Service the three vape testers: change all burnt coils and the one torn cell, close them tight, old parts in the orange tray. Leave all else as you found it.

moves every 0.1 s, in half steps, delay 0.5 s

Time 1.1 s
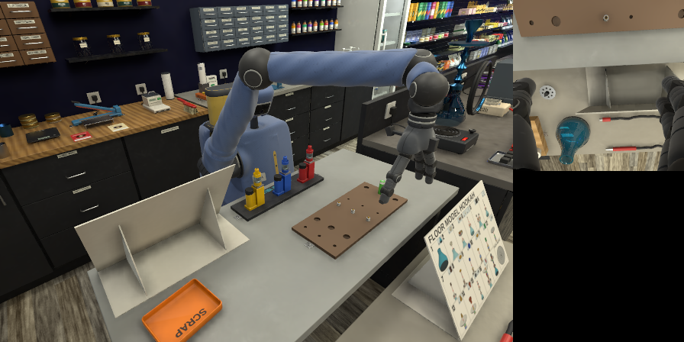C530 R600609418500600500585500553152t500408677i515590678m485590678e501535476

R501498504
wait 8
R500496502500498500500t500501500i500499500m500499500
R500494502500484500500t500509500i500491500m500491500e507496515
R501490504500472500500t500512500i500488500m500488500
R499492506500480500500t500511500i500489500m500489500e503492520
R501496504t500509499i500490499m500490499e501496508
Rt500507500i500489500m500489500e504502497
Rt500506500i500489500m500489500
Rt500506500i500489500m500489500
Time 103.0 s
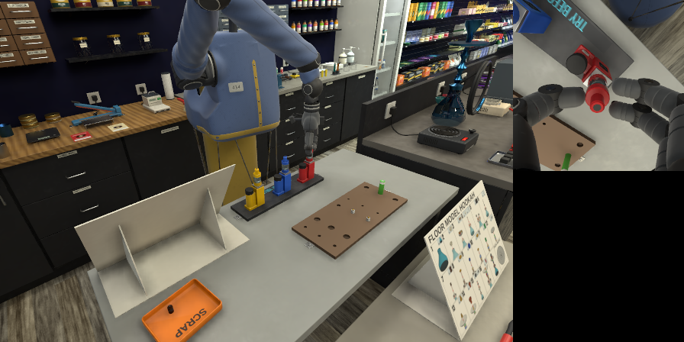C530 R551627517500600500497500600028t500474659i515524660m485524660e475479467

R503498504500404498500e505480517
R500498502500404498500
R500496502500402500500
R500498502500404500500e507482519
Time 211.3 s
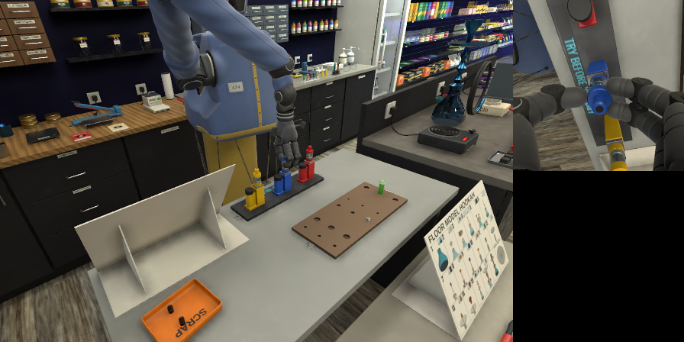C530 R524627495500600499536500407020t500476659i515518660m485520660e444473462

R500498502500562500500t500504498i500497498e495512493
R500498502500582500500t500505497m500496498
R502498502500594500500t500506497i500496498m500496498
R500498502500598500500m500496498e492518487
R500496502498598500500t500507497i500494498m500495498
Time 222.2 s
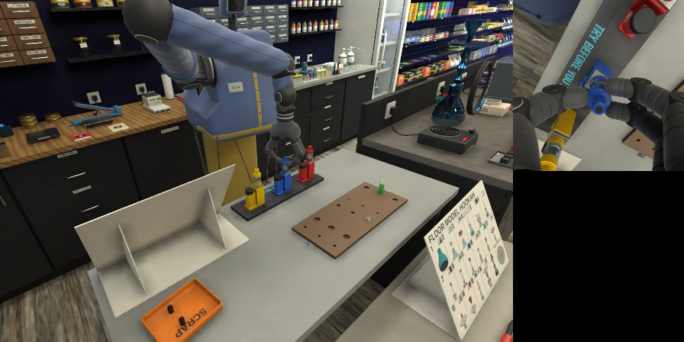C530 R523627495500600500591500459018t500477659i515517660m485518659e437496449

R501498504500402500500t500501500i500503500
R501496504500404500500i500503500m500501500e499490504
R501498504500402500500
R501498504500404500500t500501500e499488504
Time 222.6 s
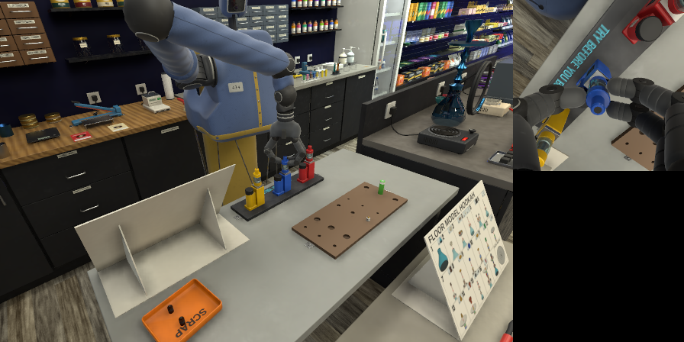C530 R524627495499600500600501502026t500473659i515520660m485522660e438494449

R500498502502404500500
R502496502502402500500e499488506
R502498502500402500500
R503498504500404500500e503488508
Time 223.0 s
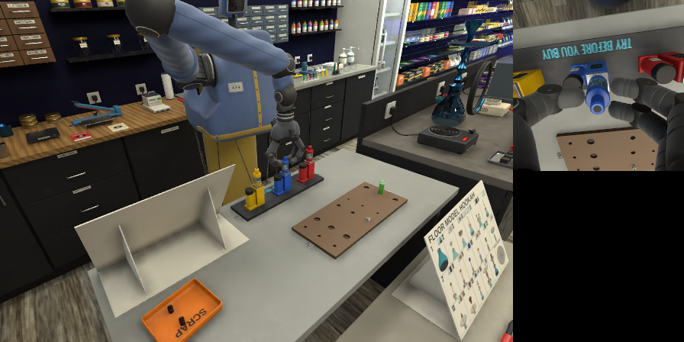C530 R524627495500600499573501568027t500474659i515523660m485523660e438492451

R501498504500404500500
R500496502500402500500
R500496502500402500500e501488506
R501498504500404500500
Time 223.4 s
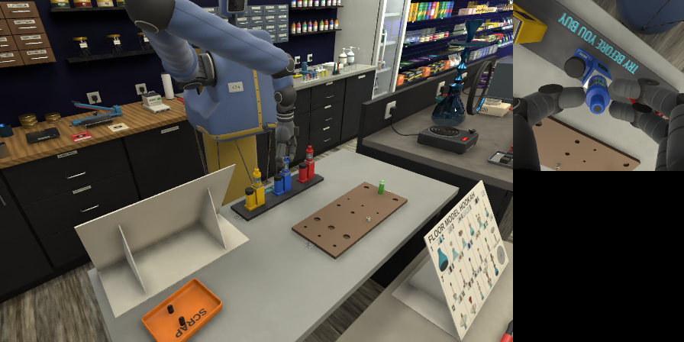C530 R524627495500600500518500598027t500474659i515524660m485524660e439489452

R501498504500404500500e501488506
R500500502500404500500
R500498502500404500500e501488506
R503496504500404500500
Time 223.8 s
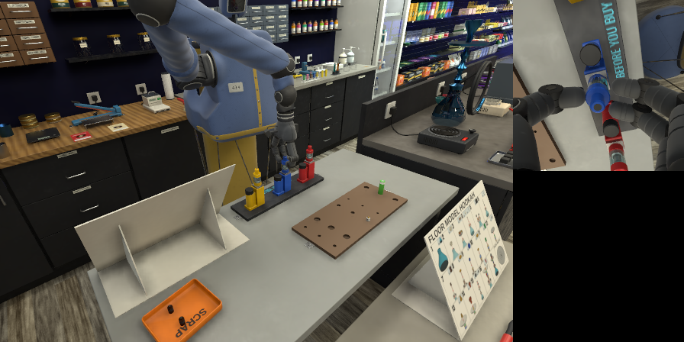C530 R524627495499600500440500580027t500474659i515524660m485524660e440486454

R503496504500404500500e501488506
R500498502502404500500
R500498502502402500500e499490506
R500498502500402500500
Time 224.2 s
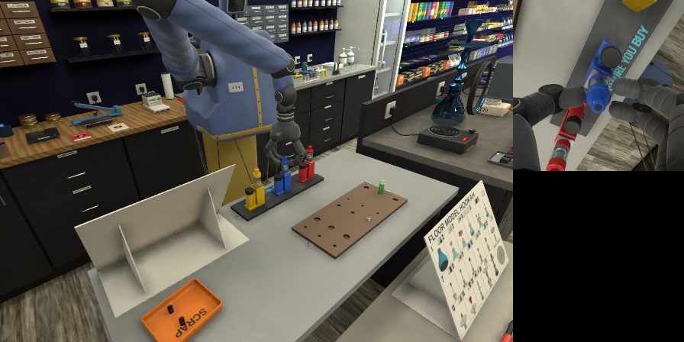C530 R523627495499600500404500529027t500474659i515524660m485524660e441483456

R501498504500404500500e503488508
R501498504500404500500
R501496504500404500500e501488508
R500498502502404500500
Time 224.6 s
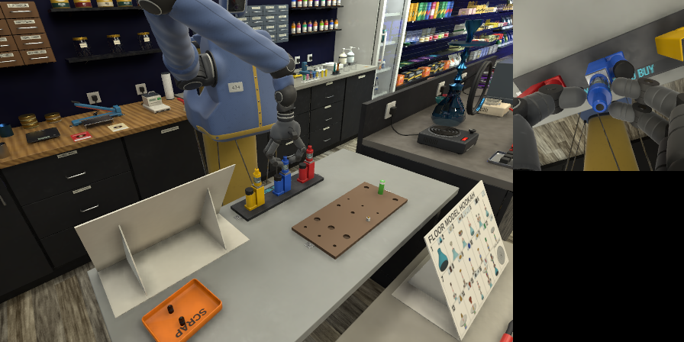C530 R524627495500600500409500458027t500474659i515524660m485524660e442480457

R500498502502408500500e501490508
R500498502500418500500
R503496504500436500500t500506500i500495500m500496500
R503498504500460500500
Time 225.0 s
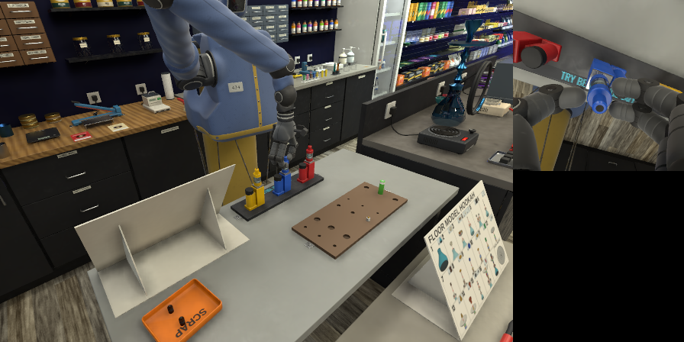C530 R524627495500600499469499405027t500474659i515524660m485524660e443477460

R500498502500480500500i500495500m500496500
Rt500498499i500495500m500499500
Rt500498499i500495500m500501500
Ri500495500
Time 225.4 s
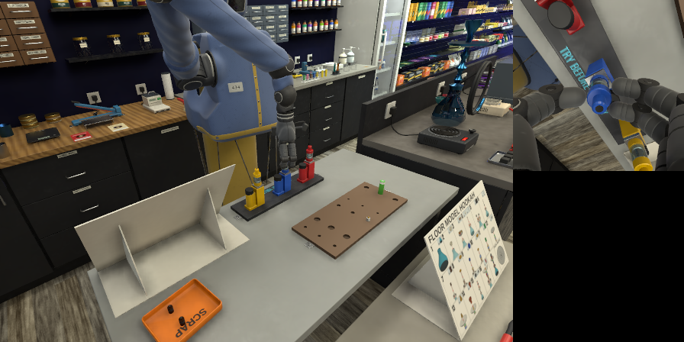C530 R524627495500600500523500403027t500474659i515524660m485524660e444474461

Rt500503499i500500499m500499499
R501498504500508500500t500505498i500500499m500497499
R501498504500528500500e497504496
R500498502500552500500t500504499i500498499
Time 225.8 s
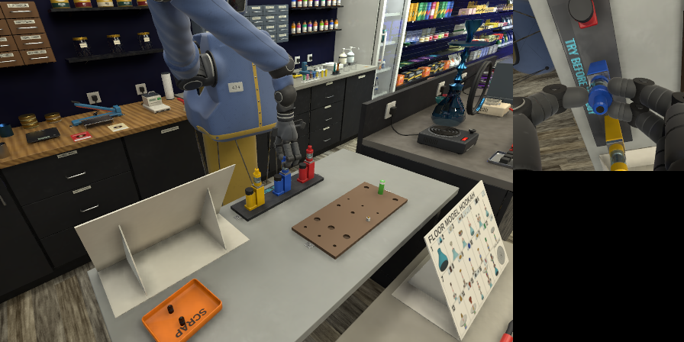C530 R524627495500600500537500407020t500477659i515518660m485521660e444474461

R500498502498574500500i500497499m500497500
R500498502498590500500t500504498m500496499e492516489
R500498502500596500500t500505498i500496498
R500498502500596500500t500506497i500495498m500496498e490516490
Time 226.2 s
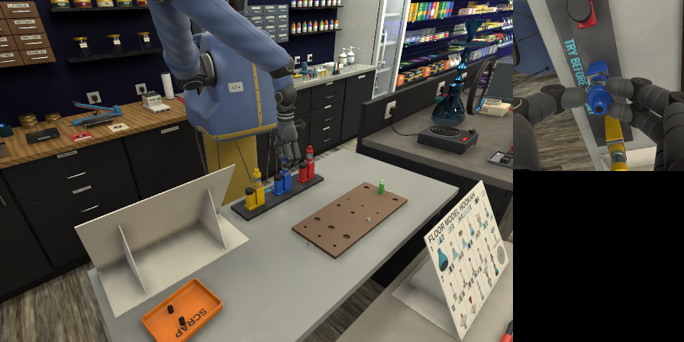C530 R524627495500600500532500405019t500477658i515517660m485520659e444474461

R498498502498596500500m500495498
R499498504498596500500t500507497
R499498504500596500500e492518489
R499498504500596500500
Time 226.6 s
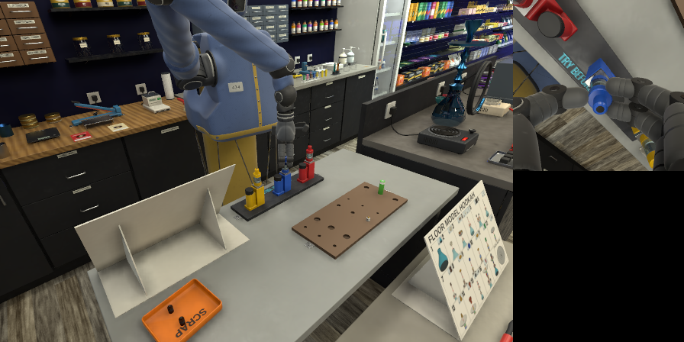C530 R524627495500600500475500403018t500478658i515517660m485519660e443477459

R499498506498594500500
R499498506498596500500e494518489
R499498506500596500500
R499498506500596500500e490516490
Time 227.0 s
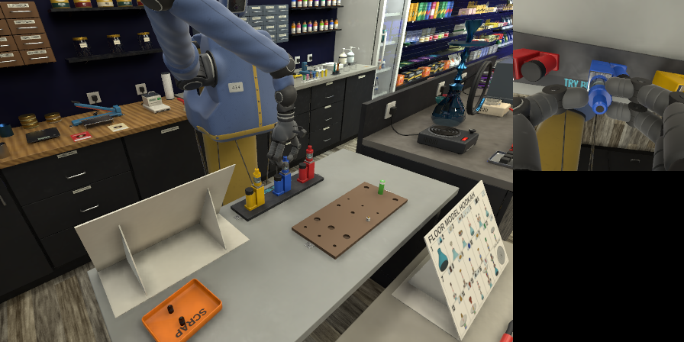C530 R524627495500600500417500444017t500478658i515517660m485519660e442480457

R499498506498596500500
R501498508498596500500e494516491
R501498508498596500500e492516489
R501498508498596500500e494516491
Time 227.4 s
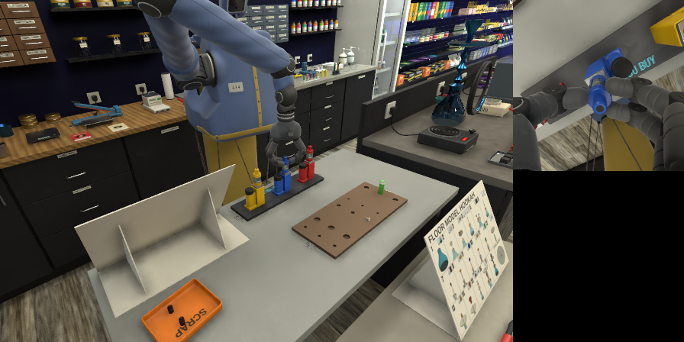C530 R524627494499600500402499521017t500478658i515516660m485518659e441483455

R501498508498594500500e494516491
R503498508498594500500e492514489
R503498508498598498500e494516491
R505498507498596498500e494516491
